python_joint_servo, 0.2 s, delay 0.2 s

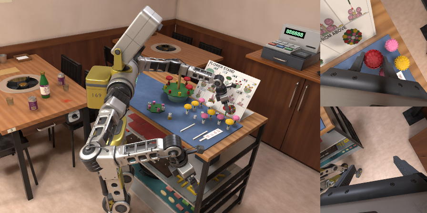R joints -37 72 55 105 92 -87 153, 363 -487 218, 37 21 -91, 49 -87 0, 110. L joints 77 31 -84 50 73 -59 23, 674 288 100, 42 1 -91, 2 -100 0, 49. Torso joints 481. Base. Camera 221 -1285 1000, 1 86 -51, 100 3 7
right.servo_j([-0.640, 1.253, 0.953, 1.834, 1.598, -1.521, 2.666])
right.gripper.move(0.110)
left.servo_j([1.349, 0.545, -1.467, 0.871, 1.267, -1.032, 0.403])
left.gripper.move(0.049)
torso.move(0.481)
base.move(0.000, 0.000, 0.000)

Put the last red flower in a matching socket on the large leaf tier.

right.servo_j([-0.642, 1.252, 0.949, 1.834, 1.596, -1.516, 2.664])
left.servo_j([1.390, 0.819, -1.537, 1.347, 1.129, -1.154, 0.898])
left.gripper.move(0.039)
torso.move(0.483)
